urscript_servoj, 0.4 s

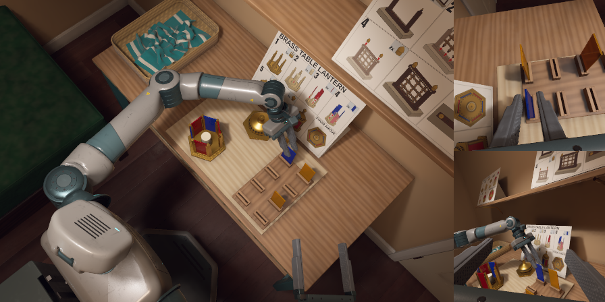R joints 23 33 41 137 -81 88 16, 471 -320 1197, 66 74 -7, 68 -64 -36, 128. L joints 80 18 -77 75 -84 73 -37, 707 -39 942, 0 -50 -87, -100 -1 0, 26. Torso joints 681. Base. Camera 212 -248 2166, 25 27 -93, 75 -67 0
servoj([0.3998, 0.5830, 0.7219, 2.3878, -1.4092, 1.5289, 0.2820]) # right
rq_move(0) # right
servoj([1.4034, 0.3220, -1.3425, 1.3031, -1.4668, 1.2677, -0.6390]) # left
rq_move(203) # left
set_torso([0.681])
set_base([0.000, 0.000, 0.0000])

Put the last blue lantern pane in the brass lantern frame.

servoj([1.3749, 0.3226, -1.3518, 1.3003, -1.4842, 1.2421, -0.6512]) # left
set_base([0.000, 0.000, 0.0002])
